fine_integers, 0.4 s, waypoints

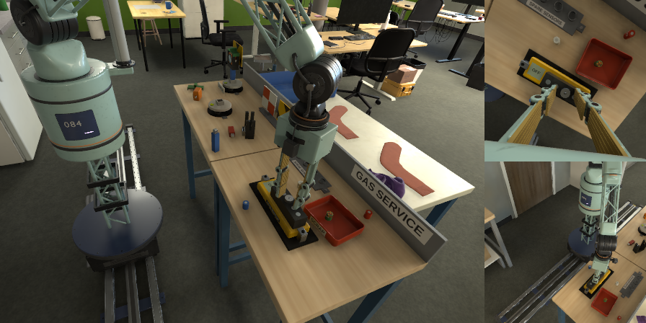R 762 570 99, 0 -1 -100, 93 38 0, 50. Camera 1197 209 646, -71 33 -62, 38 92 5
76159,57001,9925,17493,26012,-81,4989

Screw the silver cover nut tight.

74279,55644,17452,16237,25852,1215,4982
